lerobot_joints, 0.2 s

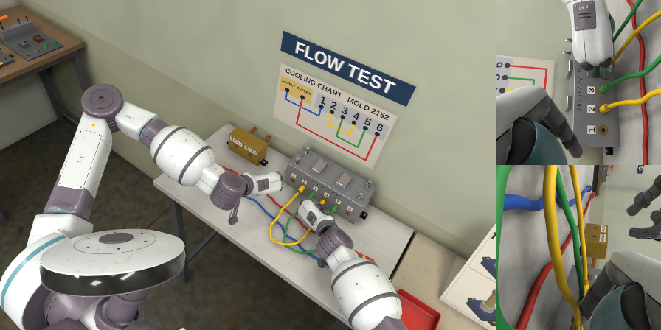R joints 132 61 -105 115 35 -14 -12, 834 -158 46, 89 4 -46, 0 100 9, 1, tips 21 43 153, 24 73 156, 9 56 78. L joints 147 35 -106 126 34 -77 42, 747 26 123, 64 43 -63, -65 74 -16, 12, tips 21 -35 153, 23 -81 155, 8 -54 93. Torso joints 288. Base. Camera 25 -362 1080, 57 37 -74, 60 -80 7
{"right_j1.pos": 132.3, "right_j2.pos": 60.8, "right_j3.pos": -105.4, "right_j4.pos": 114.7, "right_j5.pos": 35.2, "right_j6.pos": -14.2, "right_j7.pos": -11.8, "right_grip.pos": 1, "right_thumb_x.pos": 20.7, "right_thumb_y.pos": 43.1, "right_thumb_z.pos": 153.2, "right_index_x.pos": 24.0, "right_index_y.pos": 73.3, "right_index_z.pos": 155.7, "right_middle_x.pos": 8.9, "right_middle_y.pos": 56.1, "right_middle_z.pos": 78.2, "left_j1.pos": 146.8, "left_j2.pos": 34.9, "left_j3.pos": -106.2, "left_j4.pos": 126.4, "left_j5.pos": 34.1, "left_j6.pos": -77.1, "left_j7.pos": 42.4, "left_grip.pos": 10, "left_thumb_x.pos": 21.4, "left_thumb_y.pos": -34.8, "left_thumb_z.pos": 153.1, "left_index_x.pos": 23.2, "left_index_y.pos": -81.2, "left_index_z.pos": 154.9, "left_middle_x.pos": 8.5, "left_middle_y.pos": -53.9, "left_middle_z.pos": 93.2, "t1.pos": 288.3, "forward.pos": 0.0, "left.pos": 0.0, "turn_left.pos": 0.0}

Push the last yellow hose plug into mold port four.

{"right_j1.pos": 132.3, "right_j2.pos": 60.3, "right_j3.pos": -105.6, "right_j4.pos": 113.8, "right_j5.pos": 35.4, "right_j6.pos": -13.8, "right_j7.pos": -12.0, "right_grip.pos": 0, "right_thumb_x.pos": 25.2, "right_thumb_y.pos": 74.6, "right_thumb_z.pos": 140.3, "right_index_x.pos": 30.0, "right_index_y.pos": 42.2, "right_index_z.pos": 142.7, "right_middle_x.pos": 8.8, "right_middle_y.pos": 56.1, "right_middle_z.pos": 79.2, "left_j1.pos": 146.7, "left_j2.pos": 34.9, "left_j3.pos": -106.3, "left_j4.pos": 126.3, "left_j5.pos": 34.0, "left_j6.pos": -77.0, "left_j7.pos": 42.4, "left_grip.pos": 10, "left_thumb_x.pos": 22.1, "left_thumb_y.pos": -34.4, "left_thumb_z.pos": 153.0, "left_index_x.pos": 23.0, "left_index_y.pos": -81.3, "left_index_z.pos": 154.8, "left_middle_x.pos": 8.4, "left_middle_y.pos": -53.8, "left_middle_z.pos": 92.7, "t1.pos": 288.3, "forward.pos": 0.1, "left.pos": 0.0, "turn_left.pos": 0.0}
